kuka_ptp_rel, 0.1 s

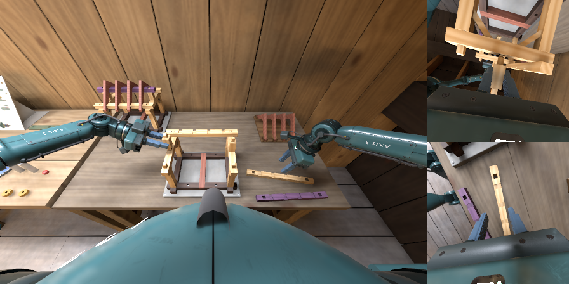R joints 78 66 -101 103 -89 58 -47, 429 -289 121, 4 25 -97, 99 -15 1, 44. L joints 68 62 -88 91 -29 56 85, 459 175 227, 0 -91 -41, 100 0 0, 23. Torso joints 473. Base. Head 0 48. Camera 108 0 619, 67 0 -74, 0 -100 0

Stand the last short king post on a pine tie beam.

L: PTP_REL {A1 -0.71, A2 -0.36, A3 -0.04, A4 -0.39, A5 0.06, A6 -0.28, A7 -0.73}
L: GRIP(0.0)
